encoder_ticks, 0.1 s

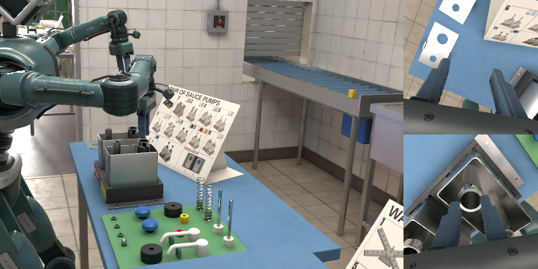R joints 90 26 -84 105 -89 96 -80, 413 -57 206, 1 0 -100, -36 -93 0, 26. L joints 129 84 -104 115 -83 105 -124, 370 410 317, 15 5 -99, 42 -91 1, 53. Torso joints 428. Base. Camera 318 -1485 623, 18 94 -28, 98 -18 4
3070,2344,1092,3247,1037,3136,1141,26,3514,3003,867,3356,1103,3240,634,53,428,0,0,2048

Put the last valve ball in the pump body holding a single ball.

3087,2363,1109,3257,1062,3155,1138,26,3514,3002,867,3356,1104,3241,635,53,428,0,0,2048
